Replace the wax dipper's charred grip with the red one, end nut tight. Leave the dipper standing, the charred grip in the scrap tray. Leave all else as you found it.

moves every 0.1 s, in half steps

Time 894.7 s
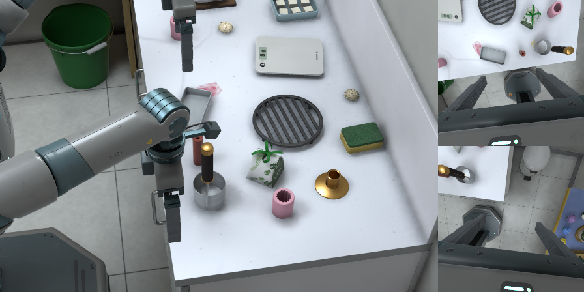C549 R482786462500600500516500401128e414715411 L485788579500600500516500401128e434733646

R498498501 L497498502
R498504501 L498504501
R497516502e505518504 L498518501e503522498
R497534502e505536504 L498536501e503540498
R497552502e506552501 L497554502e503554501
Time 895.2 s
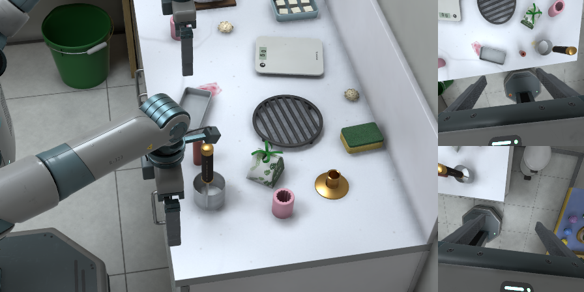C549 R482791462500600500516500401128e414717411 L485792579500600500516500401128e434736646

R498558501e507554500 L497558502e504558502
R498556501e507552500 L497556502e504556502
R498548501e504548502 L498550501e504552500
R497542502e503546505 L498542501e502548496
R497530502e502544506 L497530502e500542496
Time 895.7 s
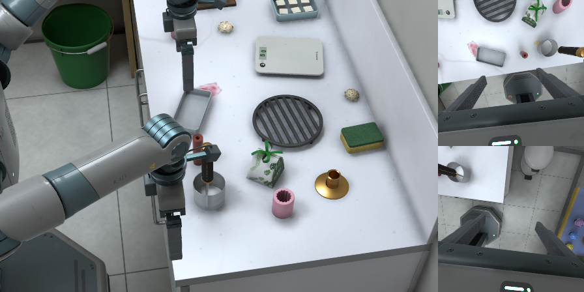C549 R483803462500600500516500401128e415729410 L485804579500600500516500401128e434748647

hold
hold
hold
hold
L498502501
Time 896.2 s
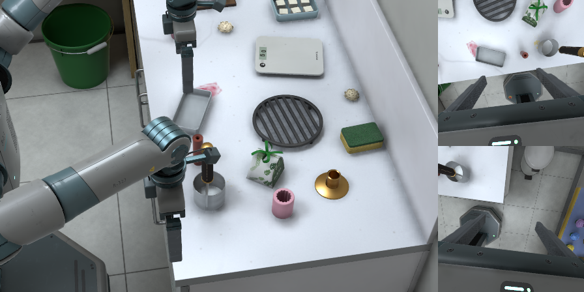C549 R482804462500600500516500401128e414732411 L485805579500600500516500401128e434751646

hold
R497506507501498497482 L500500496500502500460
R501520523505492490500e512526478 L500498486500506500460
R504536540511484484500e517544463 L505498471500514500460
R505554556517476478500e515552457 L510498456500520500460
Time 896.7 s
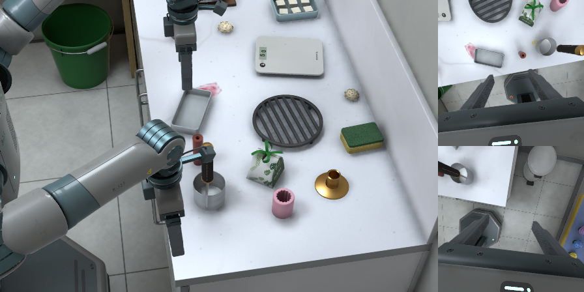C549 R483808467506600504522503402110e416735407 L486805576500600500511500401073e435751644

R507562567520472473500e513548461 L514498444500526500461
R509564573521472470500e511546465 L515498438499528498500
R508562576520472468500 L516496435499530498500
R506564577521470470500 L516498435499530498500
R506564577521470470500 L516498435500530500500
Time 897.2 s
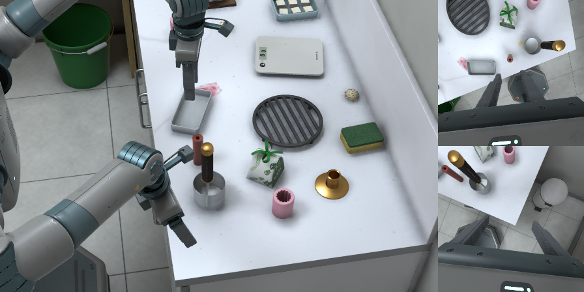C549 R486823482525594522544509411110e418745400 L490805562500600500488500401049e442752633

R505564575523470469500 L516498435500530500500
R505562575523470469500 L516498435500530500500
R504562576523470469500 L515498434499530498500e525506434
R505562578521470470500 L515498434499532498500e522506434
R505562578521470470500e553558494 L517498434499532498500e521506432
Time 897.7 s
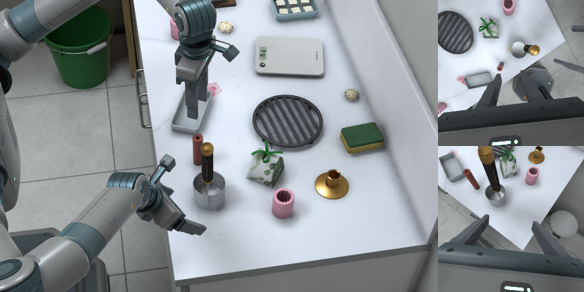C549 R487838499538582543565509425110e425754397 L494805547500600500465500406049e448753618

R505560578521470470500 L517498434499530498500
R506560577523470469500 L517498434500530500500
R509558577523470469500e567598497 L516496435500530500500
R515556576523470469500e567602505 L515496438499528498500
R520550573519474471500e565592513 L512498445499526498500
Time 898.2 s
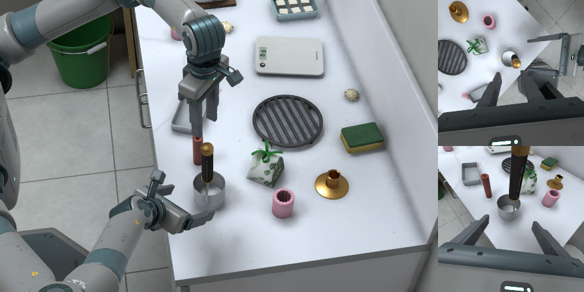C549 R490851515543563565582503443110e439772397 L498804532500600500445500417049e452755603

R523544561513482480500e560572523 L510498456499522498500
R521534548507490488500e549546525 L506498468499516498500
R513518527504496495500e530524521
R504506514
L496496500500500500500
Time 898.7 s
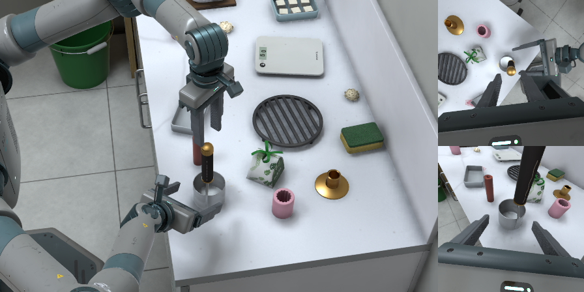C549 R494856523543557570586500448110e447781401 L499805527500600500438500422049e452756596

hold
L498498501
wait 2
R498498501
hold
R498496501 L495496503
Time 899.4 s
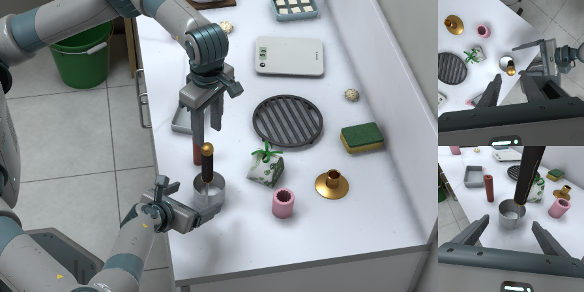C549 R494856523543557570585500448110e448782401 L499804526500600500438500422049e452756595

hold
R497496502
hold
L497498502
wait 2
R505506511 L497500502
R513516525e531502530 L497504502
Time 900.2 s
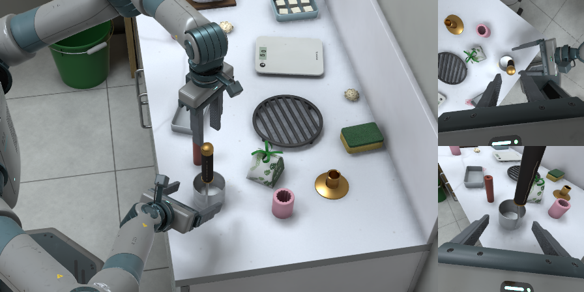C549 R494856523543557570585500448110e448781401 L499804527500600500438500422049e452756595

R524530544e553504554 L498508504
R532540558e566504569 L499510503
R532540558e565502575 L499510503
R526534548e553496568 L497510502
R519526538e542490561 L496508500
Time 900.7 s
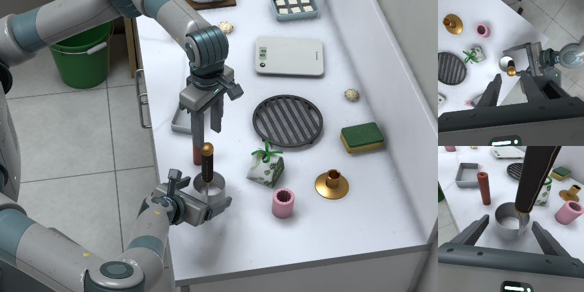C549 R500864534542557570586500448110e460781415 L499807527500600500438500422049e453757596

R514522529e533488552 L496506500
R510514522 L497504502
hold
R500502504
hold
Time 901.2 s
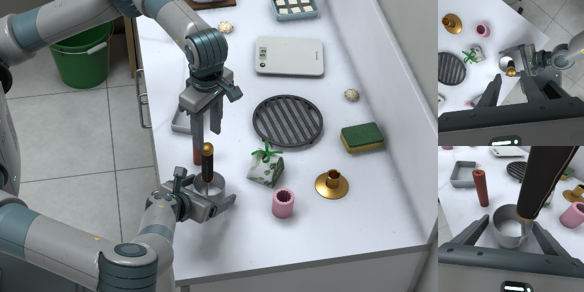C549 R503868538543557570585500448110e465780422 L499808527500600500438500422049e453757597

hold
R498498501498498501460 L498514501
R498498501498498501460 L498528501
R498498501500500500460 L498538501
R498498501500500500460 L497538502499500498500
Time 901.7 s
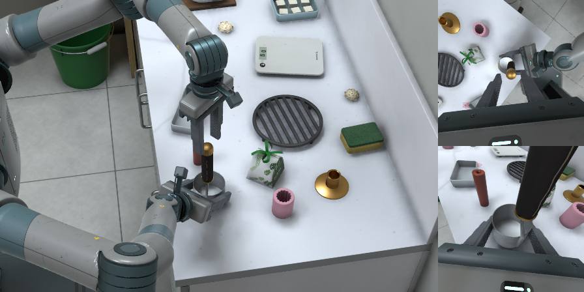C549 R503868538542557570586500449079e465779422 L499813527500600500438500422049e454759598

R498498501500500500490 L497534502
R497498502499500498490 L497528502
R497498502499500498490 L497518502
hold
R498498501500500500500
